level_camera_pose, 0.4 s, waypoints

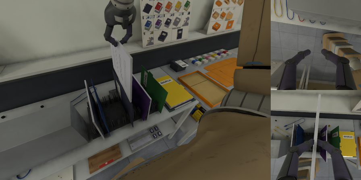R -66 157 409, -21 87 45, 90 0 44, 1, tips 0 -10 145, 0 7 144. L -504 259 -82, 0 100 0, 80 0 59, 30, tips 0 24 146, 0 -23 147. Base. Head -37 46. Camera 606, 0 72 70, 100 0 0
R484539352479587545590500544001t500500500i500500500 L374565230500600500580500559030t500500500i500500500 B500500500 E500500

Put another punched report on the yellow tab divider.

R484539352479587545590500544000t500521489i500476486 L374565230500600500580500560030 B482403499 E501500
